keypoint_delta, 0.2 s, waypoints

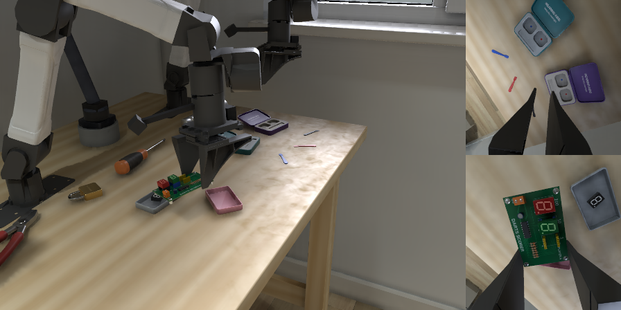R -74 366 698, 6 99 -8, -61 10 78, 59. L 67 300 1097, -3 94 -35, -27 33 91, 20. Camera 441, -1 42 91, 100 2 0

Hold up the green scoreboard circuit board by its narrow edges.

R511497523489500504517499499 L492501492491499492502494487
